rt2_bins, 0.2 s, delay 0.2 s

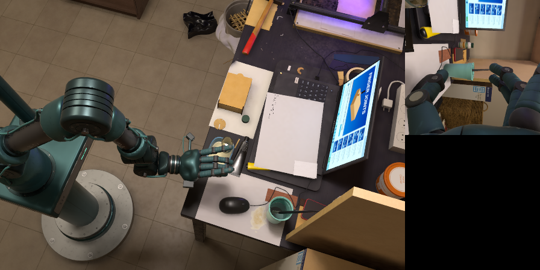R 658 178 146, 95 26 -15, 15 3 99, 69, tips 0 -51 145, 35 102 130, 12 36 147, -12 37 147, -35 102 130. Camera 703 -186 1296, -12 36 -92, 95 30 0

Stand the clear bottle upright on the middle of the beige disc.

0 125 131 129 137 129 129 152 128 132 128 128 128 128 128 128 128 128 128 128 128 128 128
